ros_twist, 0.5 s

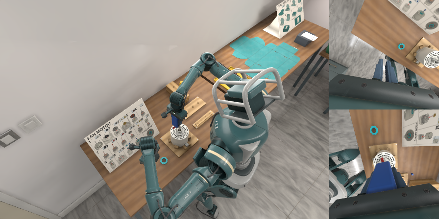R 355 41 1053, 0 0 -100, 99 -13 0, 42. L 321 332 1079, 0 0 -100, 10 -99 0, 9. Base. Camera -11 625 2147, 35 -46 -82, -83 -56 -4

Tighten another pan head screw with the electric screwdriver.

right_twist: {linear: {x: -0.018, y: 0.000, z: 0.019}, angular: {x: 0.00, y: 0.00, z: -0.26}}
right_gripper: {position: 0.032}
left_twist: {linear: {x: 0.000, y: 0.000, z: 0.000}, angular: {x: 0.00, y: 0.00, z: 0.00}}
left_gripper: {position: 0.009}
cmd_vel: {linear: {x: 0.000, y: 0.000}, angular: {z: 0.000}}
